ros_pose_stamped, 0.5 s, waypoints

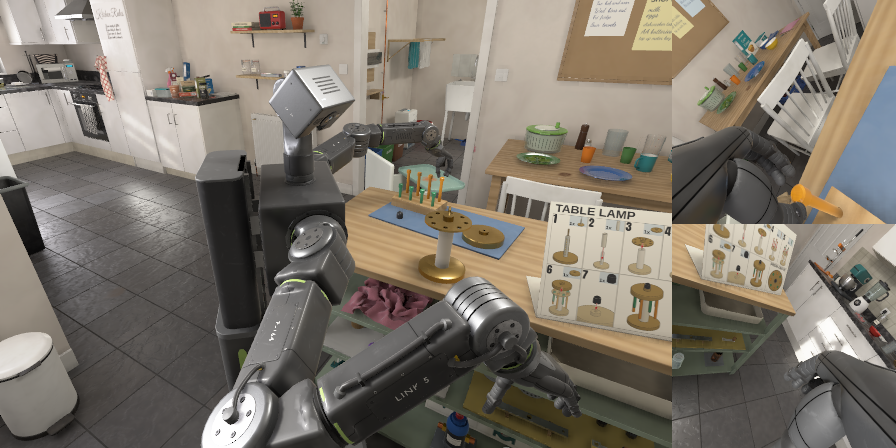R 313 -473 1024, 0 0 -100, 100 0 0, 81, tips 13 -10 103, 18 89 104, 3 90 105, -11 90 102, -24 88 86. L 646 541 980, -1 0 -100, -94 -33 1, 24, tips 12 -21 104, 20 -57 106, 6 -58 105, -8 -34 56, -18 -33 50. Base. Camera 10 -772 1476, 14 88 -45, 99 -16 -1
right_pose: {position: {x: 0.3133, y: -0.4733, z: 1.0239}, orientation: {x: -0.707, y: -0.707, z: 0.000, w: 0.001}}
right_gripper: {position: 0.0806}
right_thumb: {thumb_x: 0.0125, thumb_y: -0.0104, thumb_z: 0.1033}
right_index: {index_x: 0.0178, index_y: 0.0890, index_z: 0.1043}
right_middle: {middle_x: 0.0033, middle_y: 0.0896, middle_z: 0.1053}
right_ring: {ring_x: -0.0106, ring_y: 0.0899, ring_z: 0.1022}
right_little: {little_x: -0.0237, little_y: 0.0878, little_z: 0.0858}
left_pose: {position: {x: 0.6456, y: 0.5414, z: 0.9801}, orientation: {x: 0.817, y: -0.577, z: -0.003, w: 0.001}}
left_gripper: {position: 0.0242}
left_thumb: {thumb_x: 0.0123, thumb_y: -0.0206, thumb_z: 0.1044}
left_index: {index_x: 0.0195, index_y: -0.0573, index_z: 0.1057}
left_middle: {middle_x: 0.0056, middle_y: -0.0575, middle_z: 0.1053}
left_ring: {ring_x: -0.0084, ring_y: -0.0338, ring_z: 0.0556}
left_little: {little_x: -0.0181, little_y: -0.0329, little_z: 0.0503}
base: {forward: 0.0000, left: 0.0000, turn_left: 0.000}

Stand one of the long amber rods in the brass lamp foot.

right_pose: {position: {x: 0.3135, y: -0.4732, z: 1.0239}, orientation: {x: -0.707, y: -0.707, z: 0.000, w: 0.001}}
left_pose: {position: {x: 0.6461, y: 0.5411, z: 0.9644}, orientation: {x: 0.817, y: -0.577, z: -0.003, w: 0.001}}
left_gripper: {position: 0.0000}
left_thumb: {thumb_x: 0.0122, thumb_y: -0.0260, thumb_z: 0.1048}
left_index: {index_x: 0.0196, index_y: -0.0498, index_z: 0.1060}
left_middle: {middle_x: 0.0056, middle_y: -0.0477, middle_z: 0.1054}
left_ring: {ring_x: -0.0084, ring_y: -0.0338, ring_z: 0.0557}
left_little: {little_x: -0.0179, little_y: -0.0329, little_z: 0.0503}
